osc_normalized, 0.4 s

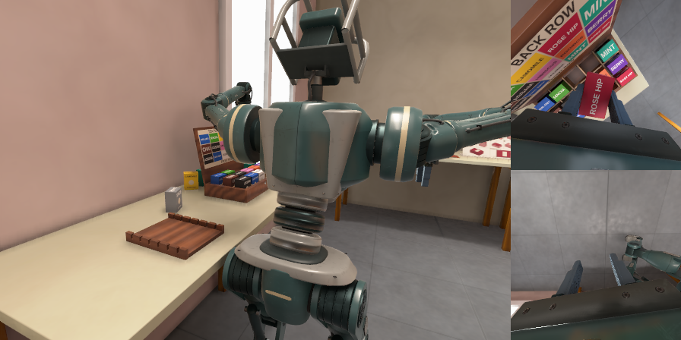R 446 -301 151, 0 -1 -100, -97 -25 0, 51. L 552 492 282, 16 2 -99, 62 -78 8, 43. Base. Camera -721 -205 405, 87 44 -22, 45 -89 2

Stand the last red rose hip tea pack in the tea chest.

[0.000, 0.000, 0.000, 0.000, 0.000, 0.000, 0.07, 0.089, 0.095, -0.236, 0.105, -0.055, -0.438, 0.24, 0.000, 0.000, 0.000]
